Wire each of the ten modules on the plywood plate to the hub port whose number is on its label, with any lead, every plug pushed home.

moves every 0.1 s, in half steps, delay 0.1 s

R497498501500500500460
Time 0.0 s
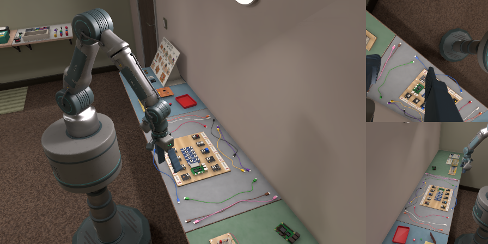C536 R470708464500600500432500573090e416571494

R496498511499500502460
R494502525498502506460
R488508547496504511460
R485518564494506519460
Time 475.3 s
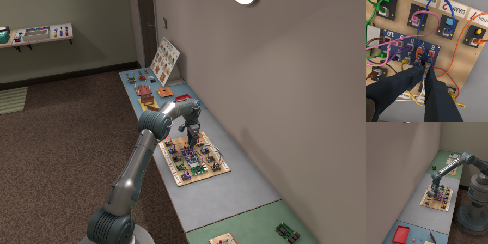C536 R502756550500600500465500594008e465661468

R498468499
R499462497
R499462497
R499474497
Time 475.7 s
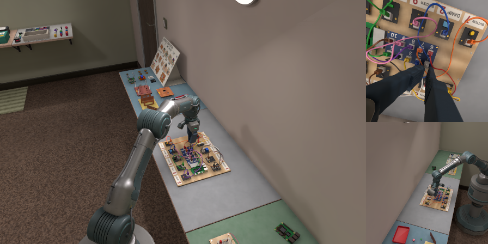C536 R502750550500600500465500594008e464659467

hold
R501496498
hold
hold
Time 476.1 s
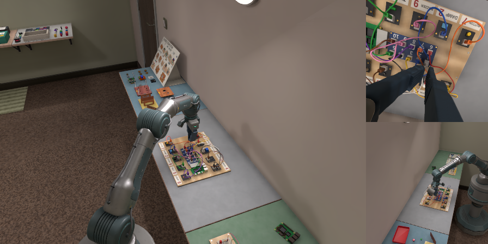C536 R502748550500600500465500594008e463658466

R487496481500488500500
R477496467500476500500
R468496458500470500500
R469498460500470500500
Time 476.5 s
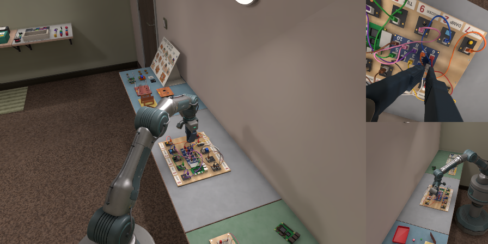C536 R499748546500600500456500590008e462655464

R468498462499470502500
R472496463499472502500
R481496475499482502500
hold
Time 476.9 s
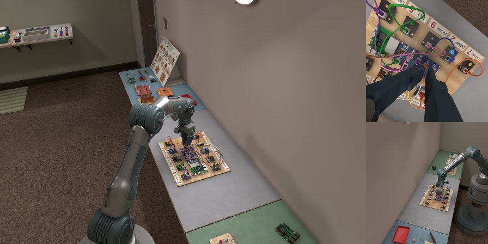C536 R493748539500600500439500579008e459647459

hold
hold
hold
R499504496
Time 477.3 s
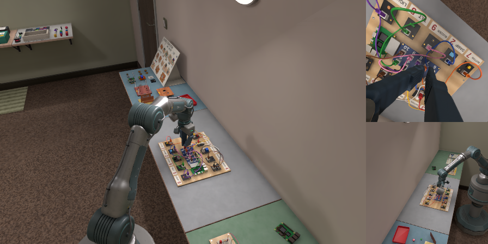C536 R493748539500600500438500578008e458646459

R501510498
R501518496
R501518496503500499500
R502516494
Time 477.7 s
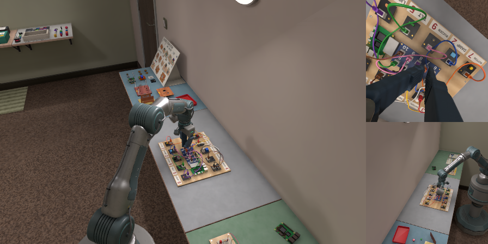C536 R493751539500600499438500579008e459647459

R502510494
R501508496
R501508496
R501510498
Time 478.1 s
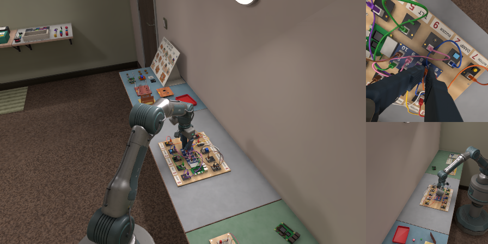C536 R493754538500600500438500578008e459647459

R499512497
R499514497
R499516497
R499524496
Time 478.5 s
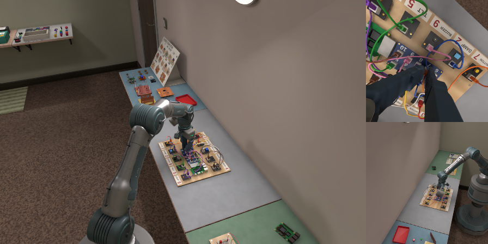C536 R493755539500600501438499578008e459648460

R500528494
R502532494497500501500
hold
R502534494
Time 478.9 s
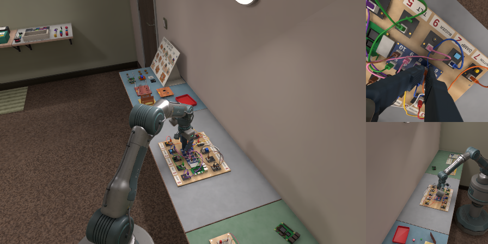C536 R493756539500600502438499578008e459649461

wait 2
R499520496
R499508496
R499498497
R499490497
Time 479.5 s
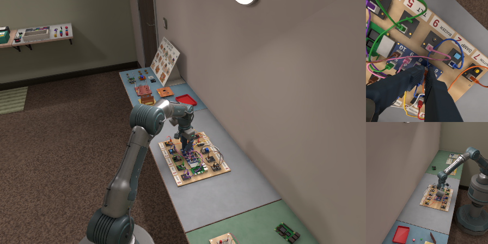C536 R493756539500600501438499578008e459649461

R499480497
R497470497
R497462497
R499460497
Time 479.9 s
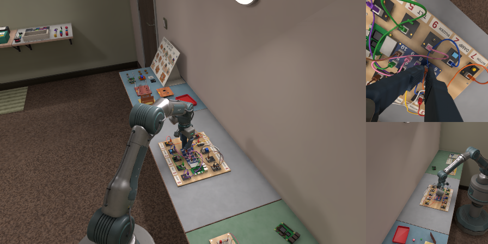C536 R493752539500600500438500578008e459648460

R501472498
R501488498
hold
hold
hold
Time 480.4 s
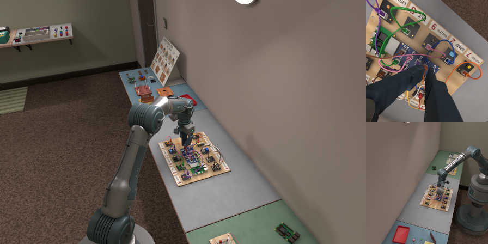C536 R493748539500600500438500578008e458646459

R496480494500500500532
R491464489500498500500
R480446478
R467442466500496500500
R451438450500494500500
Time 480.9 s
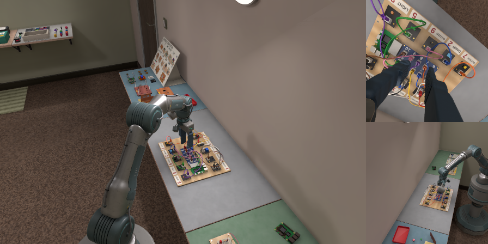C536 R491743537500600500437500578040e456643456

R439442437500494500500
R431448430500494500500
R429454428500494500500
R431460424499492502500
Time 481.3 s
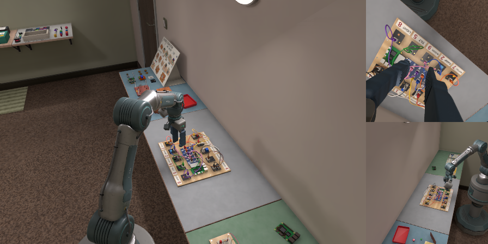C536 R480732526500600501434500575040e449631444

R429462421497492501500
R431466418497492501500
R433470418500492500500
R440476421499492502500
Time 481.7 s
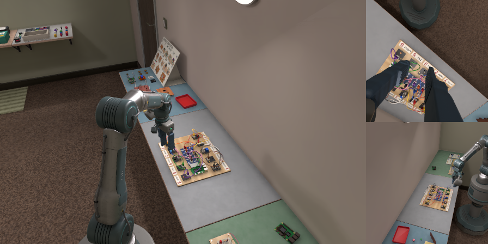C536 R466724511501600500430500572040e440621428

R446480427497494501500
R457484439497494501500
R464490450499494502500
R476496465499494502500
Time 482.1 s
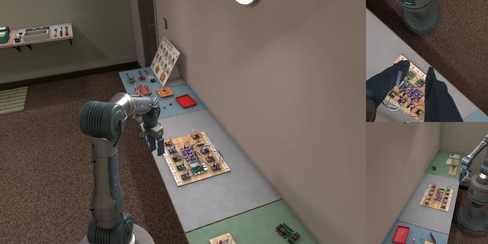C536 R455721497501600500427500568040e434616413

R485500476
R492500487
R496498492500498500500
hold
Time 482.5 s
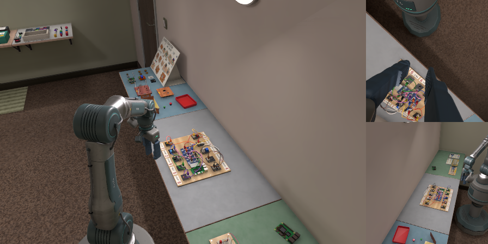C536 R452721492500600500425500566040e433615409

R501496498500500500500
hold
R501498498
hold
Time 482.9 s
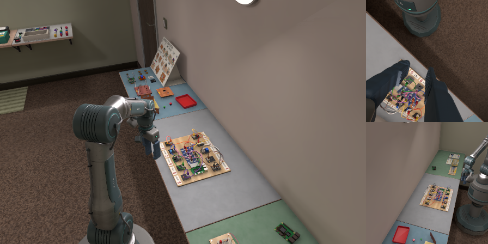C536 R451721492500600500425500566040e433615408

hold
R499498497
hold
hold
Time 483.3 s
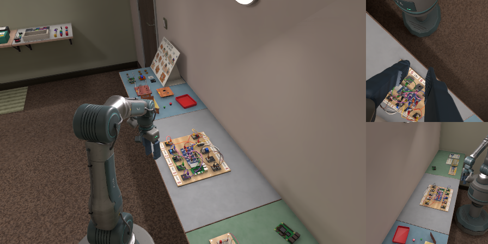C536 R451721492500600500425500566040e433615409

hold
hold
R501498498
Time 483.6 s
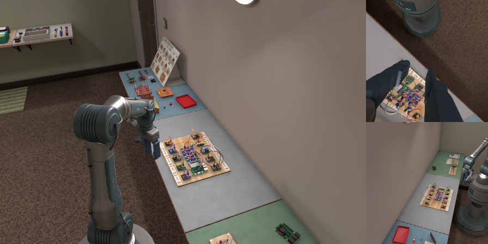C536 R451721492500600500425500566040e433615409

done
